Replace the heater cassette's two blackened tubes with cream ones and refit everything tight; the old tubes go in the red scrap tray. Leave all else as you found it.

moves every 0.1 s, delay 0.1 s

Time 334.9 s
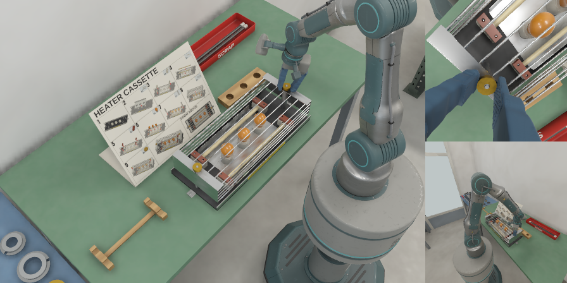C554 R558806528488599503404488527028e599675469

R506499504500557500500
R507499503500557500500
R507499502500553500500
R507499500500547500500
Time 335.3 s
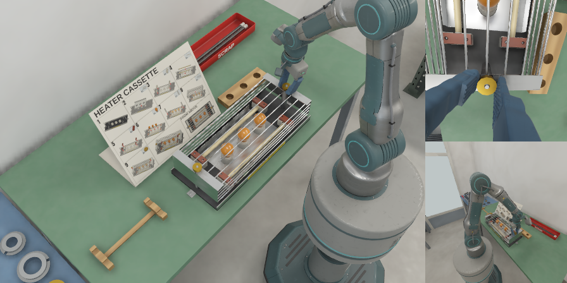C554 R560807531494599510453488587028e599674467

R506499499500538500500
R505499498500530500500
R504499498500524500500
R503499498500519500500
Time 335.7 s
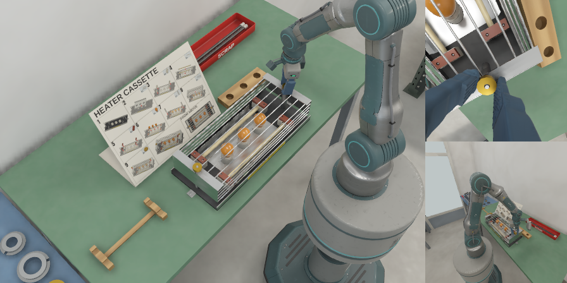C554 R562807531500599512504488599028e598674467

R503499498500515500500
R502499498500511500500
R502499498500507500500
hold
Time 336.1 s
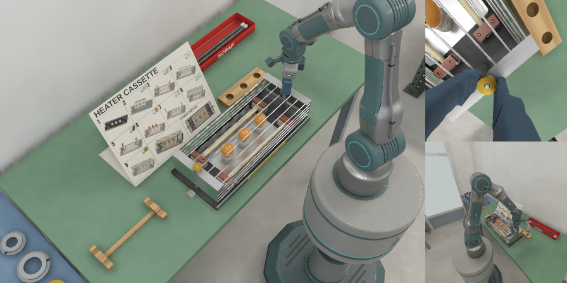C554 R562807531502599512519488597028e597674467

R501499498500502500500
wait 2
R500499498500501500510
R500499498500501500507
hold
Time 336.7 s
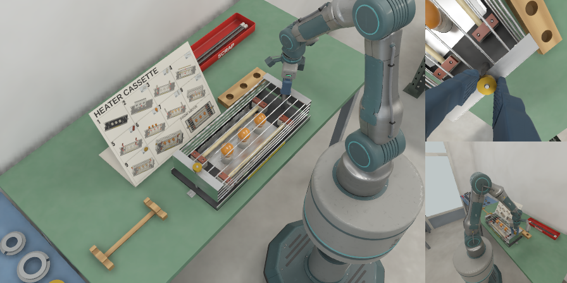C554 R562807531502599512520488597028e597674467

hold
R500498498
R501496499
R501493500
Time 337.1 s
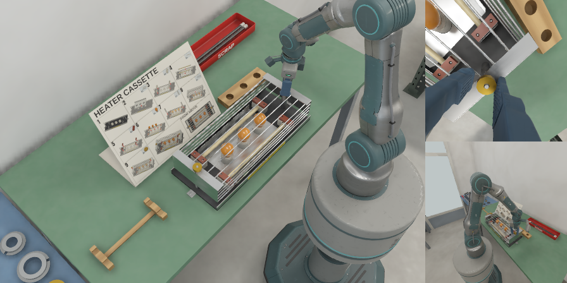C554 R562806531502599512521488597035e597674467

R501487500
R500481499500500500505
R498471495499500500500
R495462490497500500513
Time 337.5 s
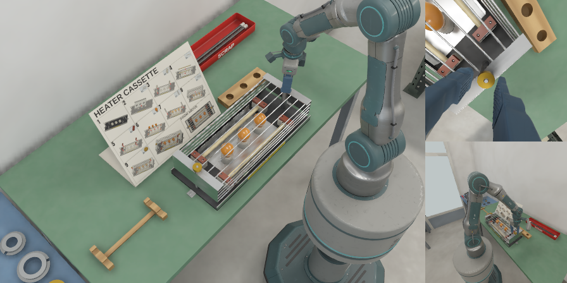C554 R562799531502599511521488597040e600673463

R490454484495500501500
R487452480494500501507
R487455479494500501500
R490462482494500501503
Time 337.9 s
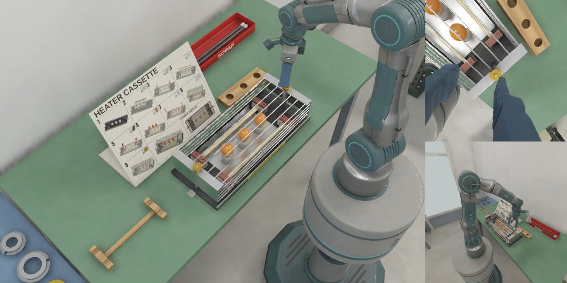C554 R558781524501600505521495598057e606671453

R493473487495500501500
R495483492
R498491496
hold
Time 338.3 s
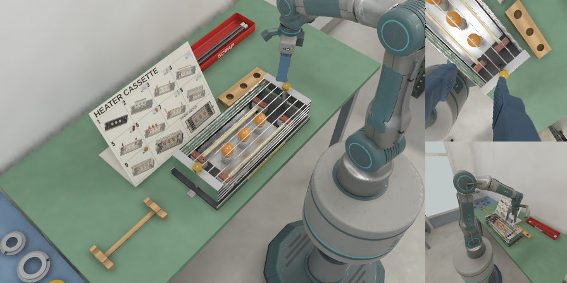C554 R555773521500600501521499598060e607671451

hold
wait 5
R501500499
hold
hold
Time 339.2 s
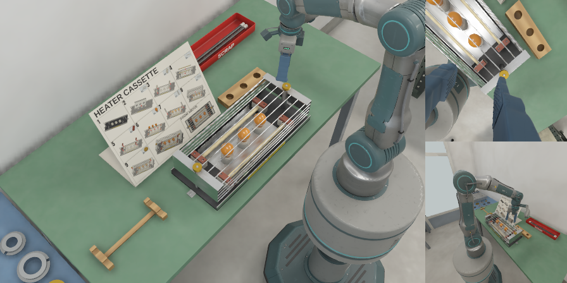C554 R555773520500600500521500598060e608671450

hold
hold
hold
hold
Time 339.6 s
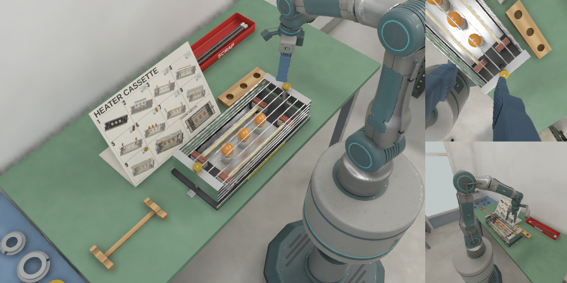C554 R556773520500600500521500598060e608671450

hold
hold
hold
hold
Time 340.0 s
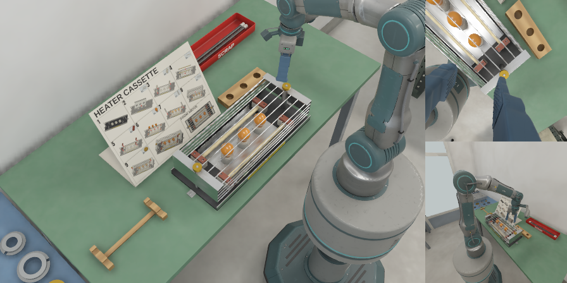C554 R556773520500600500521500598060e608671450

done
